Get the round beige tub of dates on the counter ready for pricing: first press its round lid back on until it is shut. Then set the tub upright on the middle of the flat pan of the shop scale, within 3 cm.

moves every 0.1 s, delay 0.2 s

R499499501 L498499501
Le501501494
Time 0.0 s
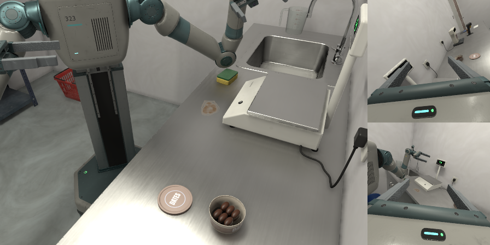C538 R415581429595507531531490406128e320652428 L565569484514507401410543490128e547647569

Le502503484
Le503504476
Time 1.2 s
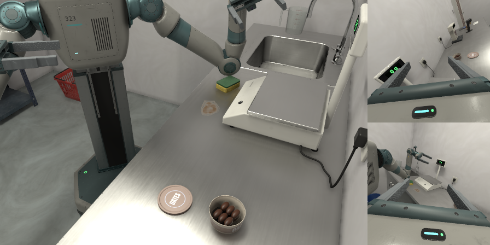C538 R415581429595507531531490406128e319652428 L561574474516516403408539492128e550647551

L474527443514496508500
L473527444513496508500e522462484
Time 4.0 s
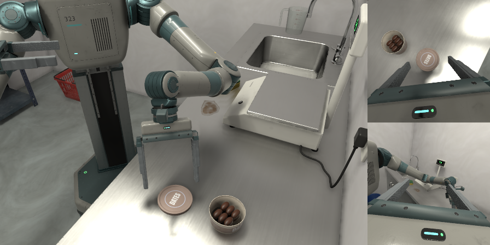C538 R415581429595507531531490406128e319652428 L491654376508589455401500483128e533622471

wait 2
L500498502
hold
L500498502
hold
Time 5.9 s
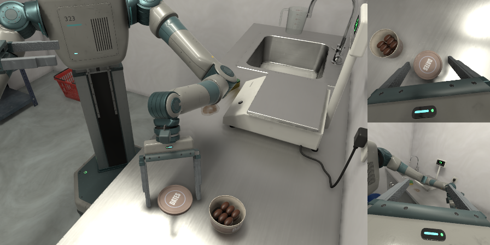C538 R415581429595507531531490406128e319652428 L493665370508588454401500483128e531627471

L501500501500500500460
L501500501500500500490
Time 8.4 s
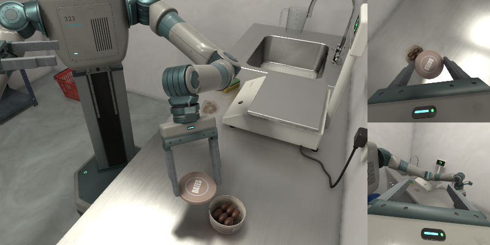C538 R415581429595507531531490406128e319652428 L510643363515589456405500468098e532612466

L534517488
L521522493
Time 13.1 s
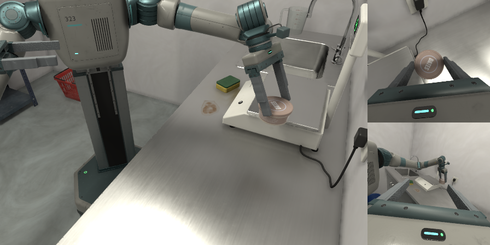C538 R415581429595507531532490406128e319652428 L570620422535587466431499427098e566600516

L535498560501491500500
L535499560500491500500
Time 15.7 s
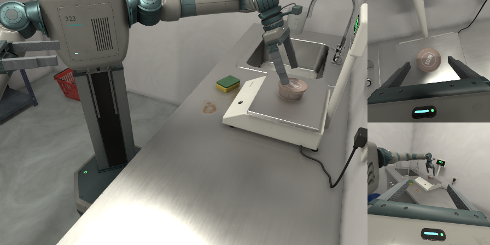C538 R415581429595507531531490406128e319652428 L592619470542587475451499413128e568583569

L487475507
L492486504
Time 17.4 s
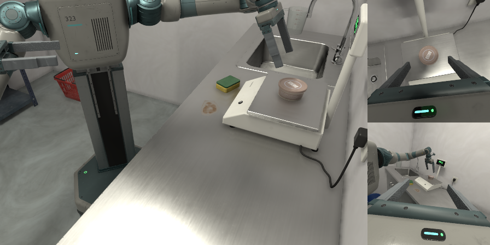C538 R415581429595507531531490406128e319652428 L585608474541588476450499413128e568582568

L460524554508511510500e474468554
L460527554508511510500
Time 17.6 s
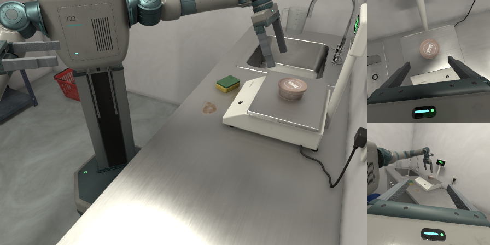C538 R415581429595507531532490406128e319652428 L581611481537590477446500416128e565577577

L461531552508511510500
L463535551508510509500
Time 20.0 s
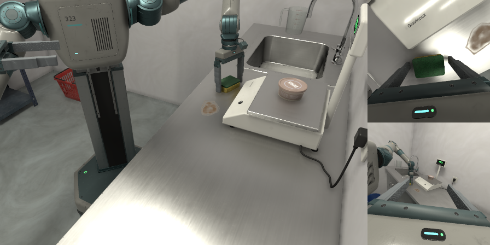C538 R415581429595507531531490406128e320652428 L550665524508599490424500435128e547562608

hold
hold
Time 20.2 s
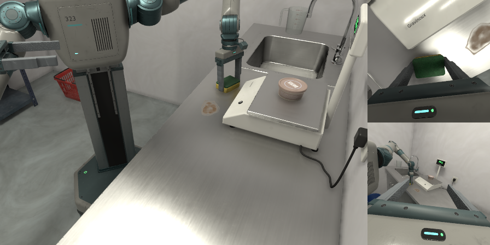C538 R415581429595507531531490406128e320652428 L550665524508599490424500435095e547562608

hold
L500490507500498500500
L501483514500496500500
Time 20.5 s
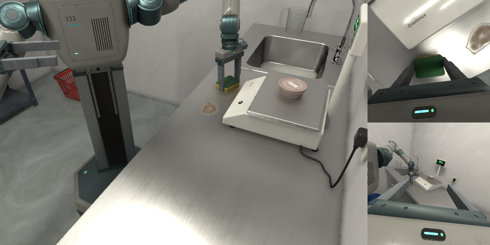C538 R415581429595507531531490406128e320652428 L550665524508599490424500435088e547562608

L501482524500491500500e478489522
L501489531500487500500
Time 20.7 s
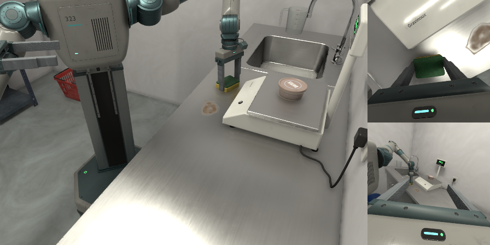C538 R415581429595507531531490406128e320652428 L550665524508599490424500435088e546562608

L501498534500486500500
L502504532500487500500
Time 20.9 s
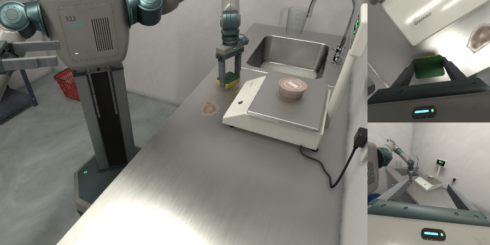C538 R415581429595507531531490406128e320652428 L551662527508599491426500433088e542559612

L502511524500491500500
L501514516501494500500
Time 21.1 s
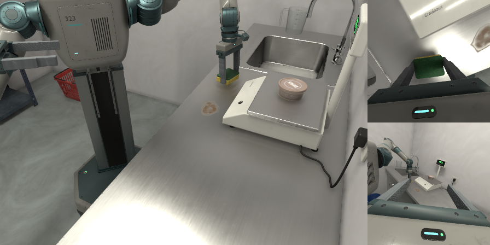C538 R415581429595507531531490406128e320652428 L551660532509599491432499427088e538557616

L500511509
hold
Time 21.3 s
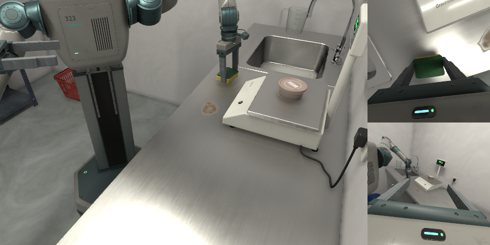C538 R415581429595507531531490406128e320652428 L552662539509599492438499421088e534556619

hold
hold
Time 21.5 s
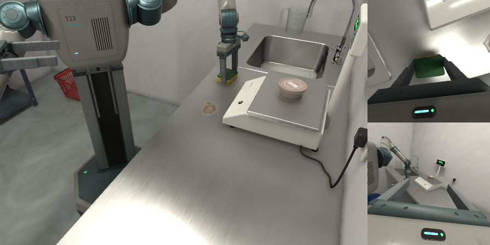C538 R415581429595507531531490406128e320652428 L552664540509599493440500420088e535556619

L499499501500500500534
hold
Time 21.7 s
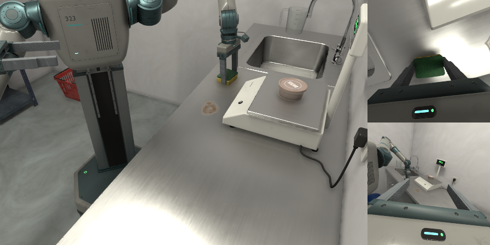C538 R415581429595507531531490406128e320652428 L552665541509599493440500420088e535556619

hold
hold
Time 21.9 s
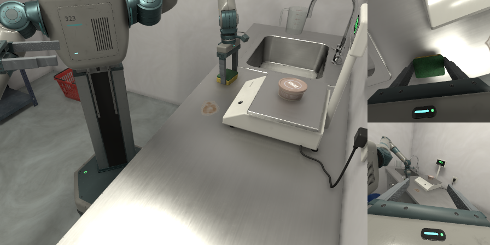C538 R415581429595507531531490406128e320652428 L552665541509599493440500420109e535556619

L499496500499500499506
L499484500
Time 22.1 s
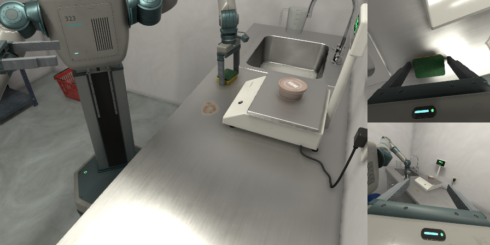C538 R415581429595507531531490406128e320652428 L552665541509599493440500420122e535556619

L499468501
L498454501500500500500e482485510
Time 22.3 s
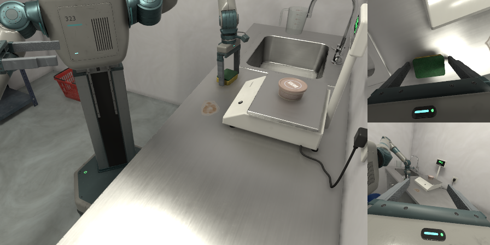C538 R415581429595507531531490406128e320652428 L552665541509599493440500420128e534556619

L498448501e480484510
L498454500
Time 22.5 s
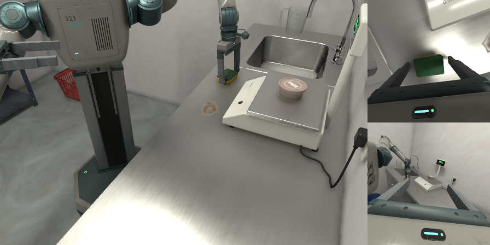C538 R415581429595507531531490406128e320652428 L552660541510599492440500420128e532554620

L499465501
L499479501
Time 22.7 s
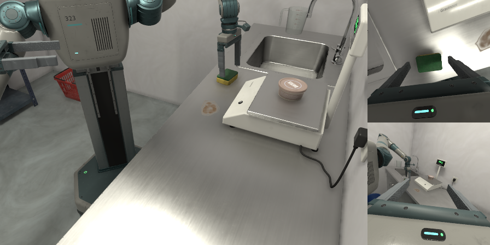C538 R415581429595507531531490406128e320652428 L552651541510599492440500420128e528551622

hold
hold
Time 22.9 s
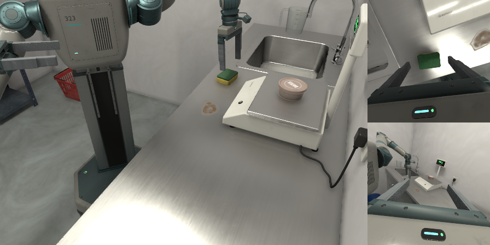C538 R415581429595507531531490406128e320652428 L552644541510599492440500420128e526549624

hold
hold
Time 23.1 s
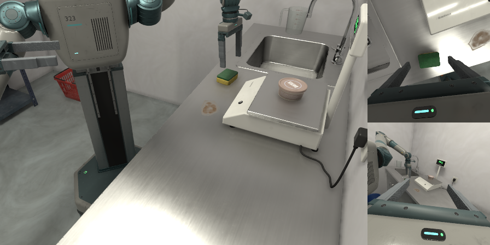C538 R415581429595507531531490406128e320652428 L552642541510599493440500420128e525548624

L499499500
hold
L500499500
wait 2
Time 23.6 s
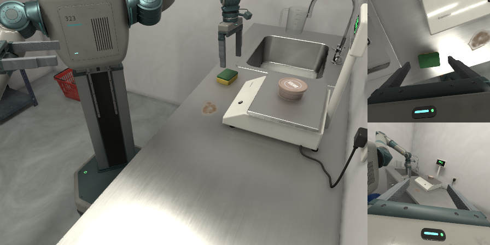C538 R415581429595507531531490406128e320652428 L552642541510599492440500420128e525548624

hold
hold
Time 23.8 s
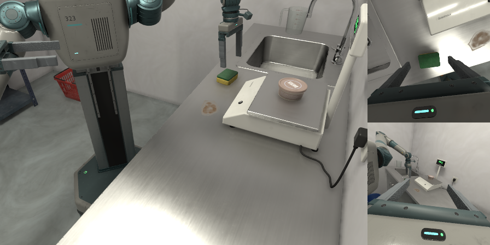C538 R415581429595507531531490406128e320652428 L552642541510599492440500420128e525548624

hold
hold
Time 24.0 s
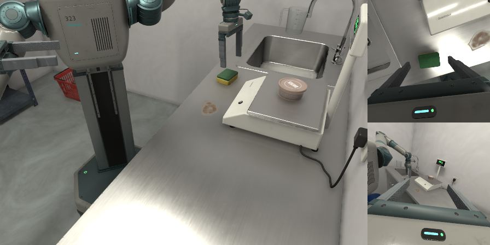C538 R415581429595507531531490406128e320652428 L552642541510599492440500420128e525548624

hold
hold
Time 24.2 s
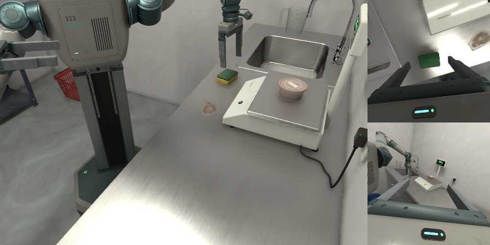C538 R415581429595507531531490406128e320652428 L552642541510599492440500420128e525548624

hold
hold
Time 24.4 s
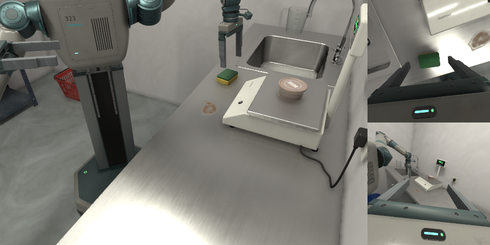C538 R415581429595507531531490406128e320652428 L552642541510599492440500420128e525548624

done
